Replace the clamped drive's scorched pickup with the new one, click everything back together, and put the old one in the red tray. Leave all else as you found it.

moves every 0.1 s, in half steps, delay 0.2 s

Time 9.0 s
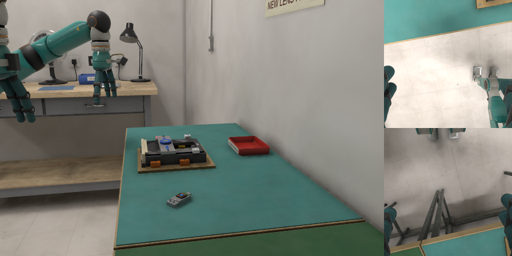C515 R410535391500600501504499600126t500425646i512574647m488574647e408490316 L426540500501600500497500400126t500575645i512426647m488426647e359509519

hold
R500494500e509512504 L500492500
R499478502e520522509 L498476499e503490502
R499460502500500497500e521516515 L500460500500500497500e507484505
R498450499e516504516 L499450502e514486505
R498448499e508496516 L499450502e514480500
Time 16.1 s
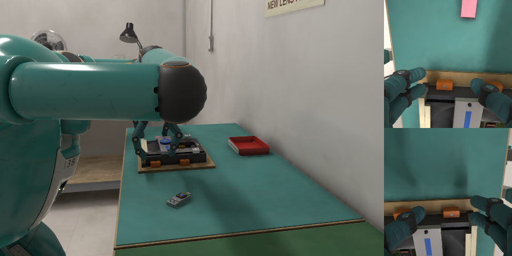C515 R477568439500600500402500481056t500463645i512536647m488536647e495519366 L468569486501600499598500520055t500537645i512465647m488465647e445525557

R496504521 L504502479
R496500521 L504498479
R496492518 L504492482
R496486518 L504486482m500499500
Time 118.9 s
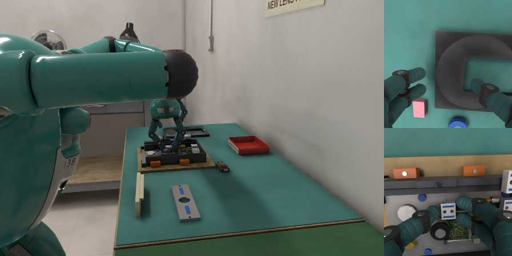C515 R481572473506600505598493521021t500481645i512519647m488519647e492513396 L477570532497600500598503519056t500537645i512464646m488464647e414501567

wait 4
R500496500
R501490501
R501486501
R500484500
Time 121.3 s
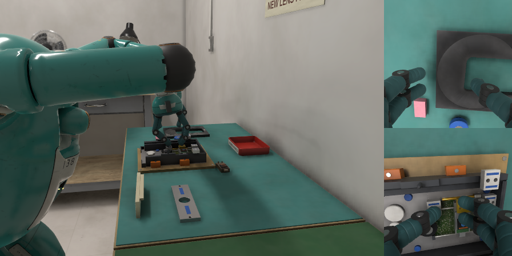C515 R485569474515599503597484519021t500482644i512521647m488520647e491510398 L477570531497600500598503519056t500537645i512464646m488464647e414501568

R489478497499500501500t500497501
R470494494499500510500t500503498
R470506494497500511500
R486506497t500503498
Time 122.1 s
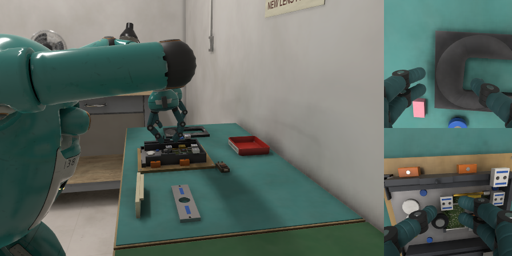C515 R481566473510599501598490519025t500478646i512521647m488520647e491508398 L477570532497600500598503519056t500537645i512464646m488464647e414501568

R500478500t500485500i500515500m500516500 L501522499
R501468496500498500500m500514500 L503532500
R501466487497492500500 L501532501
R501474479497484500500 L500524500
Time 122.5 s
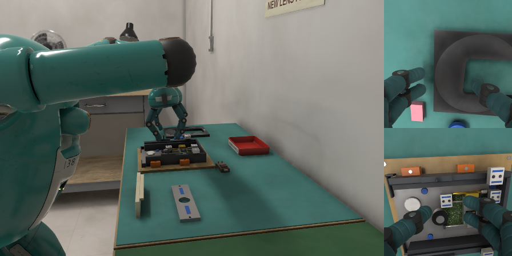C515 R481562472510600502598490520049t500466646i512532647m488533647e491506398 L478574531497600500598503519056t500537645i512464646m488464647e415503568

R501486467499478501500
R502494452497470503500t500499500 L499504499500500500500
R504496440494458503500
R504496432494452503500 Lt500501501
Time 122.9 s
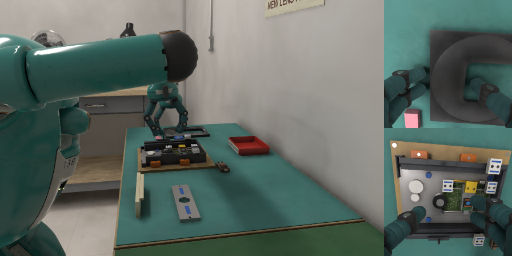C515 R481558465509600502593491536055t500463646i512535647m488536647e493505391 L478577532498600500598502519055t500537645i512464646m488464647e415504568

R504496426496450504500e508498428
R504496424496448504500
R504496424496448504500
R504496426496448504500
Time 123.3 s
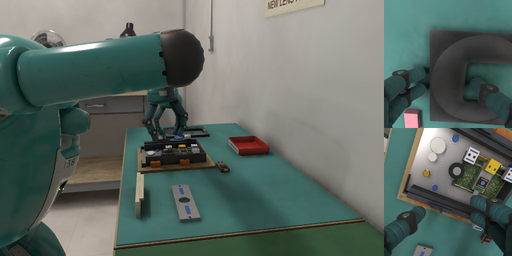C515 R482557449506600502572494569055t500463646i512535647m488536647e495505375 L478577532498600500598502519055t500536645i512464646m488464647e415504568

R504496426494448503500
R504496426494448503500 Lt500502500
R504496426496448504500
R506494428497450506500
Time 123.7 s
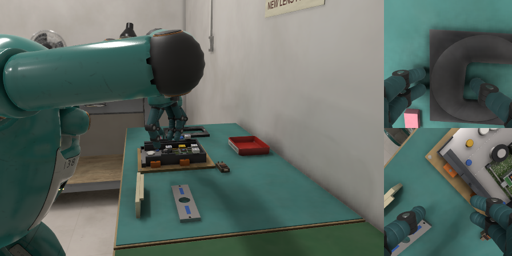C515 R483556433503600501540498592055t500463646i512535647m488536647e494507358 L478577532498600500598502519055t500536645i512464646m488464647e415504568

R504496432499454504500 Lt500502501
R503496445497460503500
R502498460497472503500
R502500477499484501500
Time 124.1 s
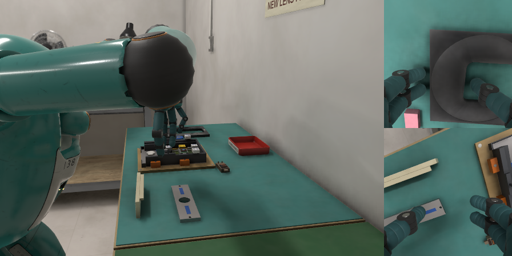C515 R484555418501600500506500600055t500463646i512535647m488536647e490508343 L478577532498600500598502519055t500537646i512464646m488464647e415504568

Lt500502500
hold
Lt500503500
R500500500
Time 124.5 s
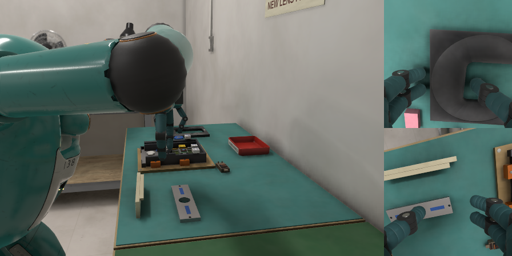C515 R484555415500600500499500600055t500463646i512535647m488536647e488508340 L478577532498600500598502519055t500537645i512464646m488464647e415504568

Lt500492500i500508500m500508500
Lt500488500i500512500m500512500
Lt500491500i500507500m500507500
Lt500495499
Lt500491498i500505499m500506499
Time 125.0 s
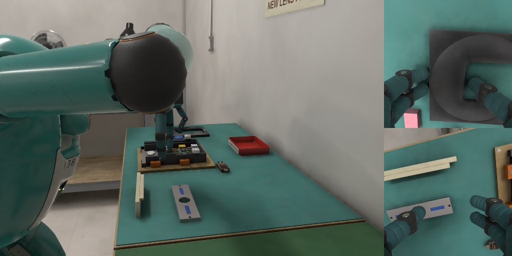C515 R484555415500600500499500600055t500463646i512535647m488536647e488508340 L478577532498600500598502519042t500531646i512472647m488472647e415504568

Lt500486496i500510497m500510497
L497498500
L497484500t500486496i500510497m500511497
L500472500i500510498
L500468500m500510498
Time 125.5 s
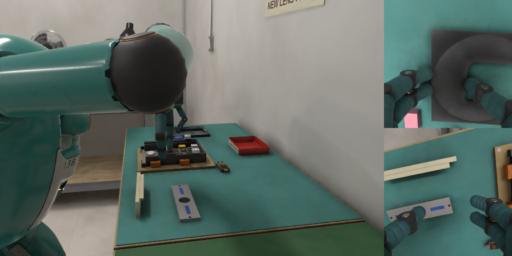C515 R484555415500600500499500600055t500463646i512535647m488536647e488508340 L478577531498600500598502519039t500529645i512473646m488473646e415504568

L500474500
hold
hold
hold
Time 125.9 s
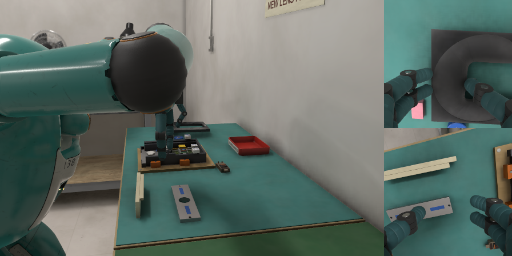C515 R484555415500600500499500600055t500463646i512535647m488536647e488508340 L478570531497600500598503519039t500529645i512473646m488473646e414502568

R500500497500494500500 L500484500
R500500492500488500500 L499466499
R500500483500480500500 L498456493
R500502477500472500500 L495454485
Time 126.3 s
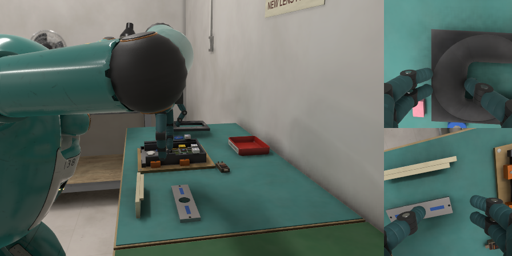C515 R484555414500600500496500600055t500463646i512535647m488536647e488508340 L478568532497600500598503519039t500529645i512473646m488473646e414501567

R499502475499468501500 L492466468
R499500475499466501500 L489482454
R499500475500466500500 L485492438e524500495
R499502475500466500500 L481498427
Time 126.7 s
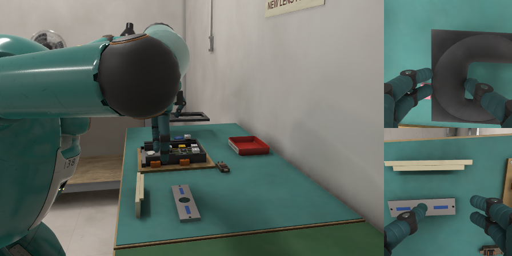C515 R484555409500600500474500597055t500463646i512535647m488536647e486509335 L476560526497600500598503519039t500529645i512473646m488473646e416500567

R499502475500466500500e484496473 L480500423501500499500
R499500475500464500500 L479500421
R499500475499464501500 L479500421
R499502475499466501500 L479500421
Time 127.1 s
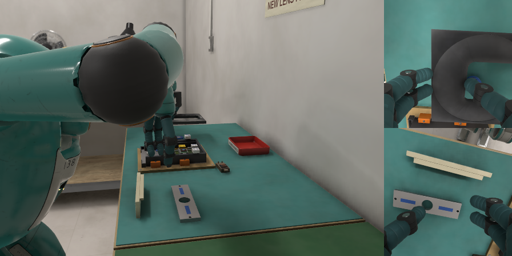C515 R484555404500600500450500586055t500463646i512535647m488536647e482509329 L472559510498600501598502519039t500529645i512473646m488473646e425502565

R499502472500466500500 L480500420
R499500472500466500500 L481500421
R499500475500466500500 L480500423
R499502475500466500500 L478500421500500500500e574506452
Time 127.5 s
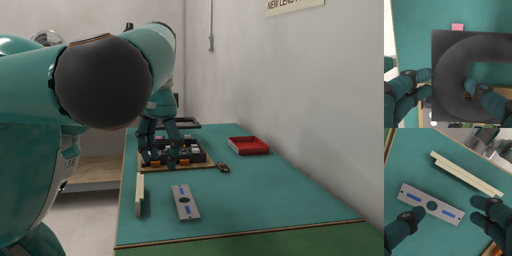C515 R484556398500600500428500570055t500463646i512535647m488536647e478509323 L468559492498600500598502519039t500529645i512473646m488473646e440506559

R499502475500464500500 L479500421e574502443
R499500475499464501500 L479500421e572502436
R499502475500466503500 L481500424
R499500475500466500500 L483500431499500499500
